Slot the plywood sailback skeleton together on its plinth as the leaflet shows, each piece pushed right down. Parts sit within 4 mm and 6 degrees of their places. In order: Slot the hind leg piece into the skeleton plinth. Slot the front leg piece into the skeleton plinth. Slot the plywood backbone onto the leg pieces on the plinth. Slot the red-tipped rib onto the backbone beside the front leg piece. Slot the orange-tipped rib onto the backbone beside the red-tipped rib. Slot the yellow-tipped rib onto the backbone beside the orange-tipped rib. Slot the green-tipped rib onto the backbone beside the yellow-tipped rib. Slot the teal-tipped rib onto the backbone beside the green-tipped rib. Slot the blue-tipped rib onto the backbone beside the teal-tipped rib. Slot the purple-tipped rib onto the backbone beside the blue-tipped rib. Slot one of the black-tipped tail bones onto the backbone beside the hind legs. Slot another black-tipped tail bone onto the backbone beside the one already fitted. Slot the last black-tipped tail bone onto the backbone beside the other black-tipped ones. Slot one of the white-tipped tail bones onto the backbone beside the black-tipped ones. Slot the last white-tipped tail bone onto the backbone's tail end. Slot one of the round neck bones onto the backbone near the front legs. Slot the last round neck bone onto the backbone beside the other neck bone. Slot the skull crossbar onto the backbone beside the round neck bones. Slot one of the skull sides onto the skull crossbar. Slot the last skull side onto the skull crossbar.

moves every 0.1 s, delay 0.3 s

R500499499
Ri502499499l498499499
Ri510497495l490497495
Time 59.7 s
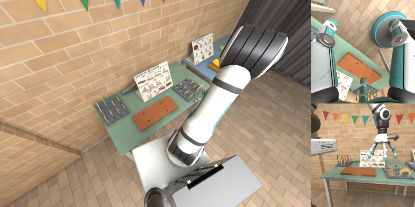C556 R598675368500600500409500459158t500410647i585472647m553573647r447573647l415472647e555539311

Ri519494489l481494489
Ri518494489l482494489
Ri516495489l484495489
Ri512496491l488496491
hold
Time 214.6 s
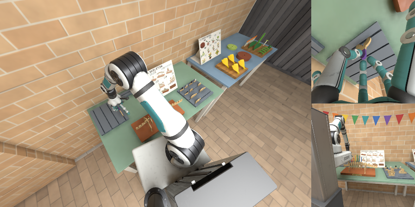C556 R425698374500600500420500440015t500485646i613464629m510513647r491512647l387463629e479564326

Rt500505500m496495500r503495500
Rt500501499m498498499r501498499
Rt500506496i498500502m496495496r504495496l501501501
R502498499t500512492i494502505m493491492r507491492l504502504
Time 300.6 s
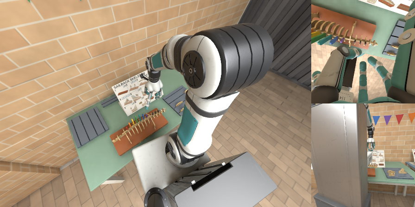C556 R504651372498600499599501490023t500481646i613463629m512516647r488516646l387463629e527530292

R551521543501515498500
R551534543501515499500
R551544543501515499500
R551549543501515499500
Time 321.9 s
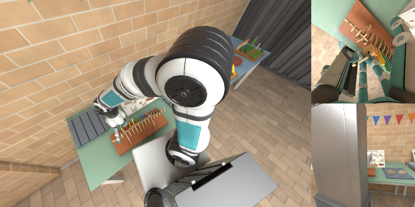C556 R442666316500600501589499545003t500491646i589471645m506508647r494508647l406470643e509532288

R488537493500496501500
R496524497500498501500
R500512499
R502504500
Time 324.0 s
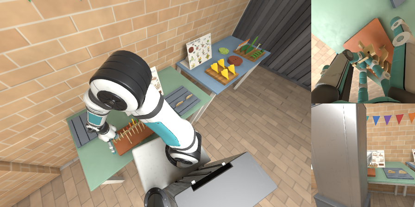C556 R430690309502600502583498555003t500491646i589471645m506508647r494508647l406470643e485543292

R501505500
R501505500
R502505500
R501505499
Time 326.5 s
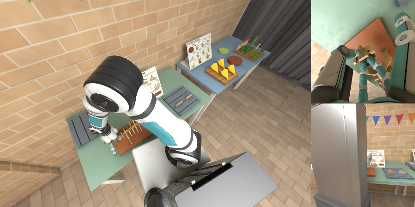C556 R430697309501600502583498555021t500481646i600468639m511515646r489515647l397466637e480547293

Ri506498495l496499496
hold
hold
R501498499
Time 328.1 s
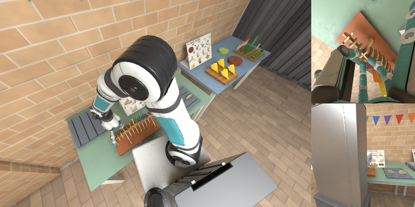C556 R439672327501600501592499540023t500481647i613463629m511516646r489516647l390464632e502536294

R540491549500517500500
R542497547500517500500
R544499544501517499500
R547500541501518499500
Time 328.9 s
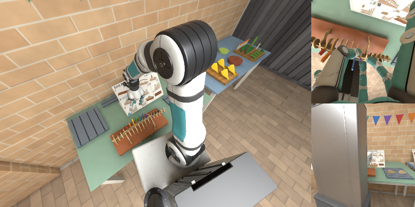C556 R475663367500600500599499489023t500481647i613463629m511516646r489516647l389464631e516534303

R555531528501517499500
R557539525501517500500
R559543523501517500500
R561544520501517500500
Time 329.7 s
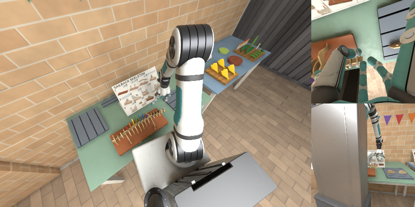C556 R523690390500600499581500442023t500481647i613463629m511516646r489516647l389464631e527546330

R551533506501513500500
R535522503501509499500
R518512500
R507504500500502499500
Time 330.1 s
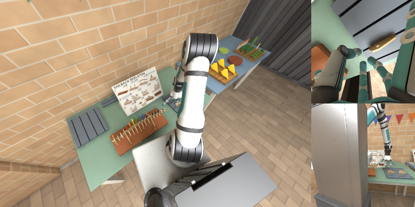C556 R548707394499600499566500425023t500481647i613463629m511516646r489516647l389464631e540557342

hold
hold
R500500498
hold
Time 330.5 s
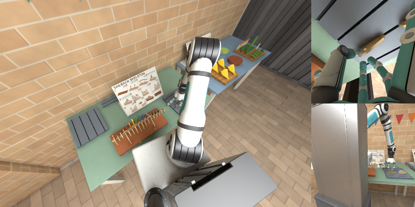C556 R553710395500600499562500422023t500481647i613463629m511516646r489516647l389464631e543560344

hold
R499500498
hold
hold
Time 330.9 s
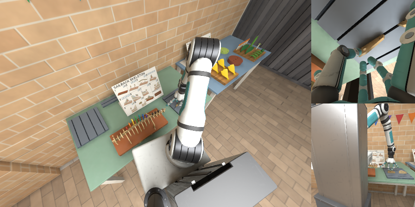C556 R553710395500600499562500422023t500481647i613463629m511516646r489516647l389464631e543560344

hold
R500504500501499500500t500503500m499498500r502498500l498499498
R501510501t500505500m497496500r503496500
R501510501t500505500r503496500
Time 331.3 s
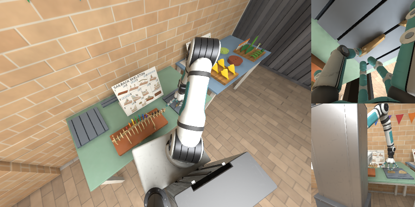C556 R553711394500600499562500422023t500481647i613463629m511516646r489516647l389464631e543560344

R500507500t500505500m497496500r503495500
Rt500505500m497496500r503495500
Rt500505500m497496500r503495500
Rt500505500m497496500r504495500
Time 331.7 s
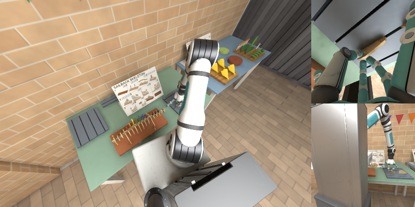C556 R553715395500600500563500422013t500486647i613463629m509512647r492512647l389464631e544563346

Rt500501500m496495500r501499499
Rt500504498m498497498r503496497
Rt500509494i496501504m495494494r506492494l501500500
R500497499t500514491i494502505m493490492r509489492l504501503
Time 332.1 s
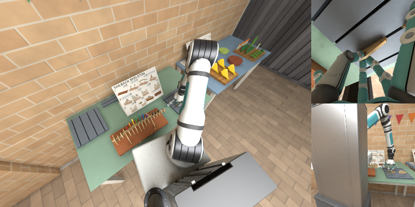C556 R553715395500600500563500422006t500490648i613463629m507509648r493509649l389464631e544563347

R500494499t500515490i494502505m492489491r509488491l506502505
R500490499t500514491i494502505m492490492l505502504
R500488499i494502505l503501502
R500489499i494502505l502501501
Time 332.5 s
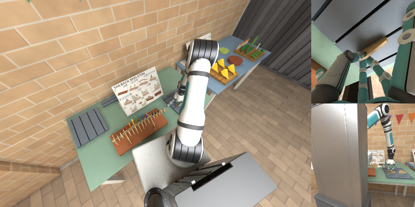C556 R553714395500600500563500422003t500491646i608465634m506508647r494508647l395466636e544562346

R501491499i494502504
R501494499i494502504
hold
Ri495502503l496499497
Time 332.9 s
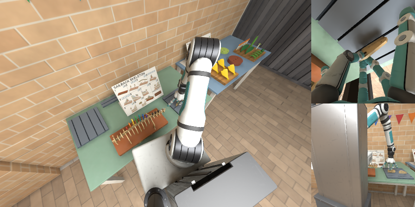C556 R553709395500600500563500422003t500491646i601467639m506508646r494508647l403469642e543559344

hold
hold
Ri497501501m493490493l496498497
R500499500
Ri497501501r508488491
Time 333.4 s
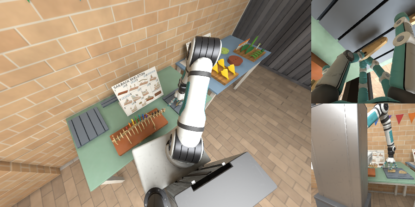C556 R553709395500600500563500422003t500491646i594470643m506508647r494508647l405469643e543559343

Ri497501502
hold
hold
R500495499
R498489498500499500500
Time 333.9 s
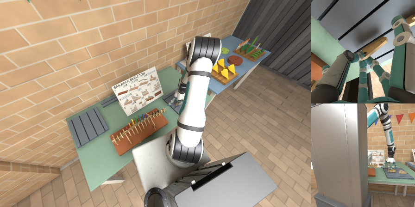C556 R553709395500600500563500422003t500491646i590471645m506508647r494508647l405469643e543559343

R491476493500494500500
R482464486500487500500
R469455476500478500500
R458451468500470500500
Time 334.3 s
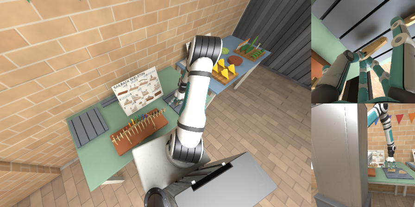C556 R551704394500600500566500425003t500491646i589471646m506508647r494508647l405469643e542555340

R450449462500464501500
R447450459499462501500
R446450459499461501500
R447450459499461501500
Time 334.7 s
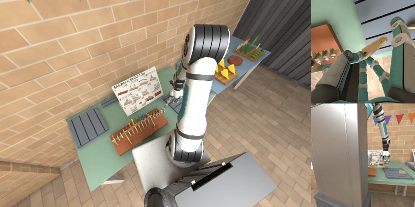C556 R535684382500600501591500458003t500491646i589471646m506508647r494508647l405469643e532540320

R447449459499461501500
R446450459498461501500
R446454460498461501500
R447461460498461501500
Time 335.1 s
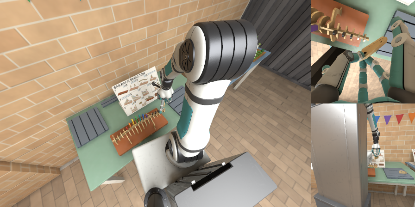C556 R511662364500600501599500515003t500491646i589471646m506508647r494508647l405469643e528530291

R447475460498461501500
R446488460498461501500
R446498460498461501500i501500499m493491494r508487491
R446505460498461501500
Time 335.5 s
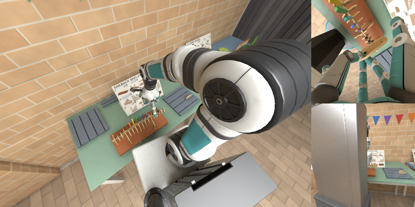C556 R488646347500600500574500567003t500491646i589471646m506508647r494508647l405469643e534529275

R446517460498461501500
R446529460499461501500i499500500
R446540460499461501500
R446546460498461501500
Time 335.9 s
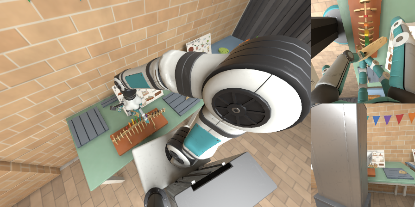C556 R465648330501600499524501597003t500491646i590471645m506508647r494508647l405469643e531529279

R448549462498463501500
R453549465499466502500
R465545473499474502500
R478537481499483501500
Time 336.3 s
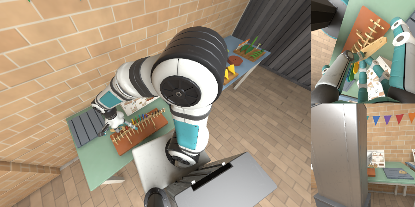C556 R442667313503600499467502595003t500491646i589471645m506508647r494508647l405469643e508533288

R489524491499491501500
R497513497
hold
R501501500500500501500
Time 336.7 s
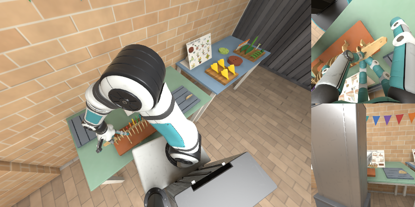C556 R431683304503600499442503582003t500491646i589471645m506508647r494508647l405469643e490540290

hold
hold
hold
hold
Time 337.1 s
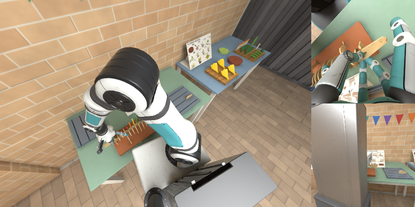C556 R430684304502600499442502581003t500491646i589471645m506508647r494508647l405469643e489541290

hold
R502499500
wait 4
R501500501501499502500
R501501501
hold
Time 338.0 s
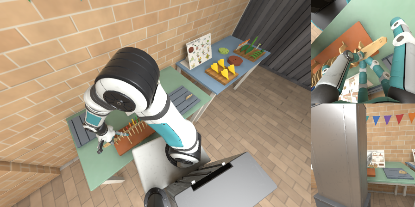C556 R431684304502600499442502581003t500491646i589471645m506508647r494508647l405469643e489541290

R501502500
R501503500
R501504500
R502505500
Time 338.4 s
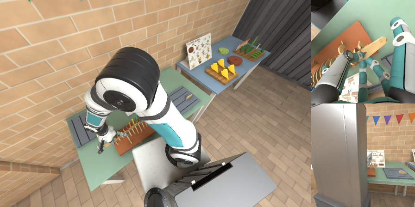C556 R430685304500600499441501581003t500491646i589471645m506508647r494508647l405469643e489541290

R502505500
R502505500
R501505500
R501505500
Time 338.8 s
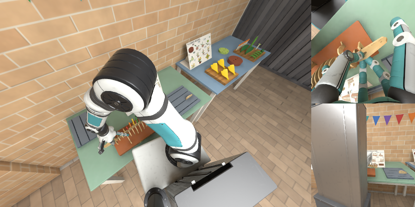C556 R431688304501600499441501581003t500491646i589471645m506508647r494508647l405469643e488542290

R501504500
R501504500
R501505500
R501505500t501514491r508486490
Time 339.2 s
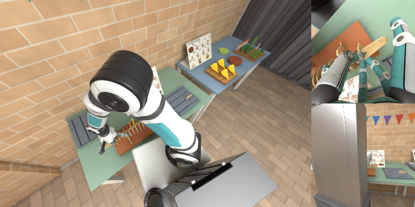C556 R431690305500600499441501581003t500491646i589471645m506508647r494508647l405469643e486543291

R501505500t501514491m493492494
R501505500t501514491
R501505500t501514491
Rt501514491m494491494
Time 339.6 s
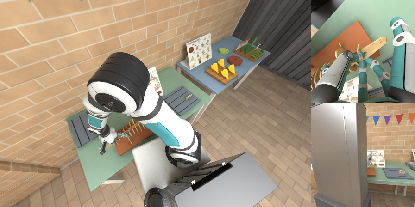C556 R431693305501600499441501581003t500491646i589471645m506508647r494508647l405469643e484544291

Rt501514491
Rt501514491
Rt501514491
Rt501512493m495493495r507488492
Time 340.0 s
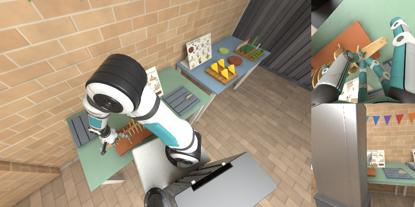C556 R431694305500600499441501581003t500491646i589471645m506508647r494508647l405469643e483545292

Rt500505497m498497498r503495497l498500499
Rt500499500m500501500r500501500l499500500
hold
Rm500501500r500501500
Rt500500499m501501499r500500499
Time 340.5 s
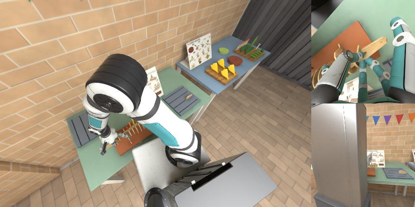C556 R431694305500600499441501581005t500490647i589471645m507509647r493508647l404469643e483545292

Rt500498499i504499498m501502499r499502499l497499498
Rt500493500i509497495m503504500r497504500l494498496
Rt500491500i516495491m504505500r496506500l490497493
Rt500494500i516495490
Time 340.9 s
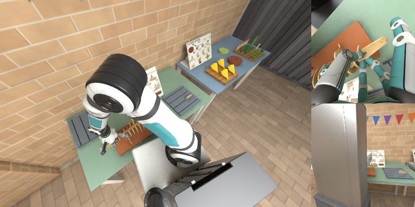C556 R431694305500600499441501581008t500489646i589471645m508510647r493510647l404469642e483545292

Rt500497500i513496490l495498496
Ri508497493l496498496
Ri505498495l496499496
Ri503499497
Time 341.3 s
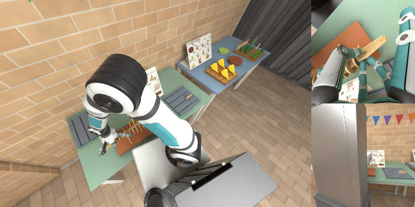C556 R431694305500600499441501581022t500481646i607466634m511515646r489515647l394466636e483545292

Ri502499498
hold
hold
hold
R502498499
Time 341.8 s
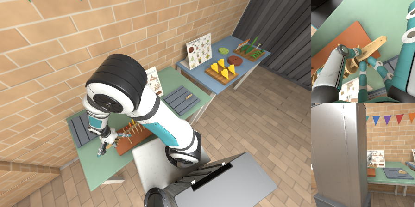C556 R431694305500600499441501581023t500480646i612463629m512515646r489516647l395466636e483545292

R502495500
R502491501
R508479505
R516466511
R529456520
R541451529
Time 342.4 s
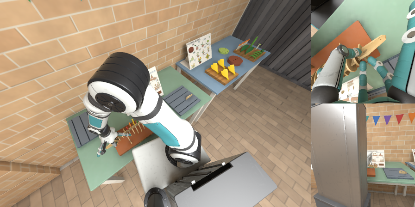C556 R432689306500600499441501581023t500480646i612463629m512515646r489516647l395466636e487542291

R549449536l495498496
R552450539
R553457539500499499500
R554466539l496499497
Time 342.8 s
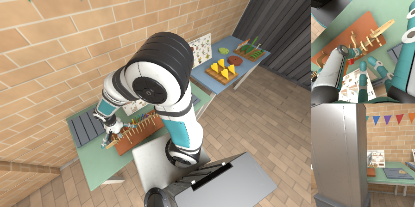C556 R445672315500600499441500581023t500480646i612463629m512516646r489516647l395466636e504534290

R554479540l496499496
R554491540501500499500
R554498540
R554500540
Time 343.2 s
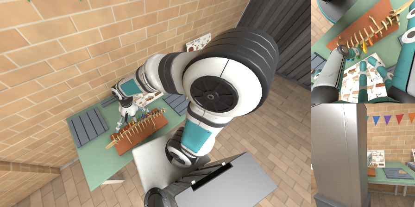C556 R470655334499600499440501580023t500480646i612463629m512516646r489516647l390464632e529529281

R554500541
R555500541501499499500
R555500540
R554501540
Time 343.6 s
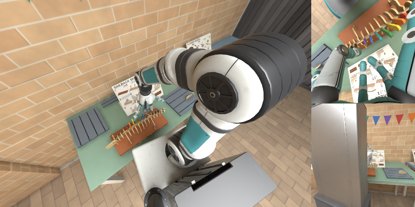C556 R493654351499600499440500580023t500480646i612463629m512516646r489516647l388464629e530529280

R554506541
R554514541
R554527541501499498500
R554539540
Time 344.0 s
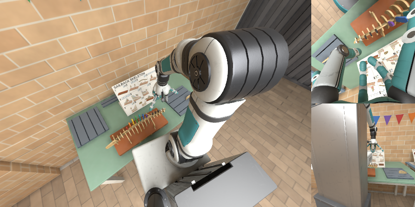C556 R516655368499600499439500580023t500480646i612463629m512516646r489516647l388464629e529530290

R555547540
R555550540
R554551540
R554552540
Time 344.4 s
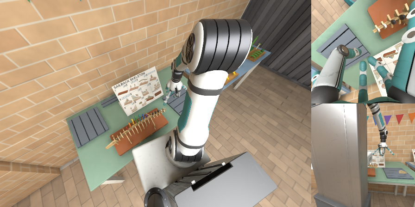C556 R539670385500600499439501579023t500480646i612463629m512515646r489516647l388464629e534536313

R554552539501499500500
R552551538
R546547533
R538541527
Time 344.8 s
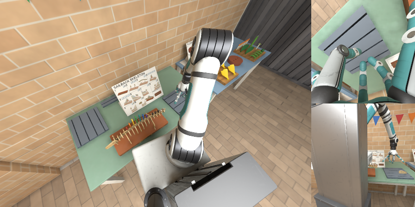C556 R562692403499600499438500579023t500480646i612463629m512515646r489516647l388464629e546553337

R525529518
R513516510
R505506504
R501502500501500499500
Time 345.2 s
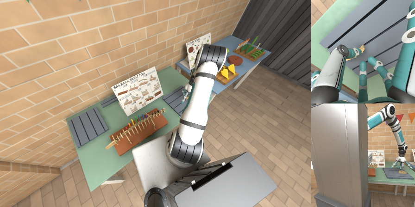C556 R578709414499600499438500578023t500480646i612463629m512515646r489516647l388464629e555572349

R500500499
hold
hold
hold
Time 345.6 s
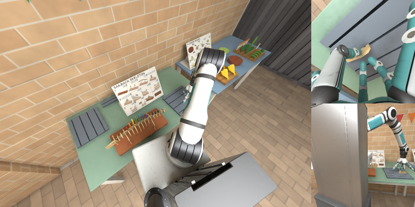C556 R579711416500600499438500578023t500480646i612463629m512515646r489516647l388464629e556573350

hold
R498499498
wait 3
R500504499t500502500m498498500r502497500
R500509499501499500500t500504500m497496500r503496500
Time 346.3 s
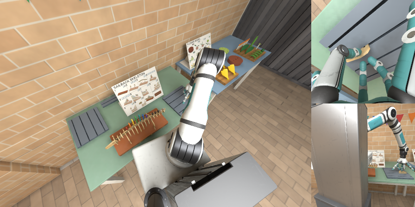C556 R579711415500600500438500578023t500480646i612463629m512515646r489516647l388464629e556573350

R500510500t500504500r503496500
R500506500t500504500m497496500r504495499
R500503499t500504500m497496500r504495499
Rt500504500m497496500r503496500
